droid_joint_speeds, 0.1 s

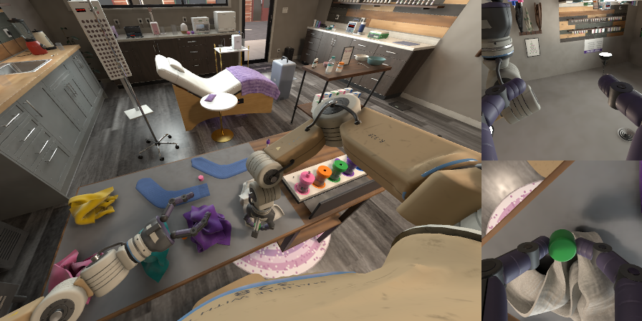R joints 84 20 -118 111 -63 -17 131, 289 -178 908, 0 0 -100, 67 75 0, 19, tips 0 -17 145, 0 18 146. L joints 37 42 -87 110 14 9 -48, 350 1 1079, 35 -94 0, 94 35 0, 70, tips 0 43 146, 0 -43 146. Torso joints 637. Base. Head -22 46. Camera 91 -29 1507, 64 -26 -72, -38 -93 0

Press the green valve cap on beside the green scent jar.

[0.42, 0.89, -0.05, 0.29, -0.02, 0.29, -0.75, 0.97, 0.000, 0.000, 0.000, 0.000, 0.000, 0.000, 0.00, 0.01, 0.00, 0.01, 0.00, -0.01, 0.00, 0.44, 0.000, 0.000, 0.000, 0.000, 0.000, 0.000, -0.003, 0.000, 0.000, 0.00, 0.00, 0.00]
